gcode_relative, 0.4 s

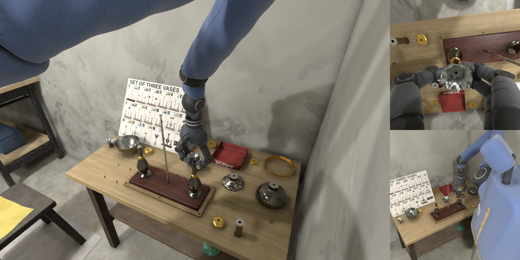R 150 -760 921, 2 0 -100, 96 28 2, 16, tips 0 -21 158, 15 18 160, -15 18 160. Base. Camera -375 -378 1493, 67 -50 -54, -61 -79 -2

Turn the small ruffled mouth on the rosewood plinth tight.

G91 G1 X-0.1 Y1.6 Z0.0 A0.1 B-0.1 C-41.9 S1.1
